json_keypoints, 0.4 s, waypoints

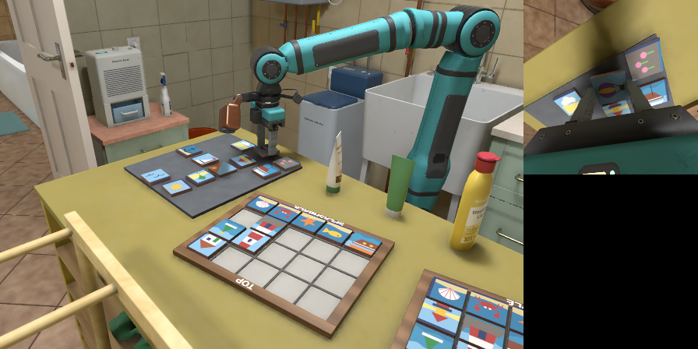R 465 -253 45, 0 0 -100, 26 97 0, 54. Camera 1180 494 507, -60 -64 -47, -73 68 1
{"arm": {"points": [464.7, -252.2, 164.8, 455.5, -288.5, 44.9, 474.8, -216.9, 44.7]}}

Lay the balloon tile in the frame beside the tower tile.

{"arm": {"points": [531.5, -175.0, 185.3, 538.7, -206.9, 65.4, 524.6, -144.2, 65.1]}}
